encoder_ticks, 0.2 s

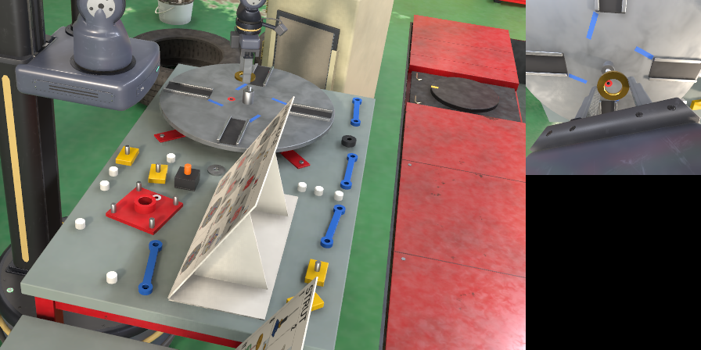R joints -20 36 107 -1 36 1, 406 126 141, 1 -1 -100, 33 -94 1, 54. Torso joints 585. Base. Camera 710 -1619 1011, -11 82 -56, 98 19 9
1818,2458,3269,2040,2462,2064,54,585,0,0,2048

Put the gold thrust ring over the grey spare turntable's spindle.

1801,2485,3236,2043,2469,2077,44,585,0,0,2048
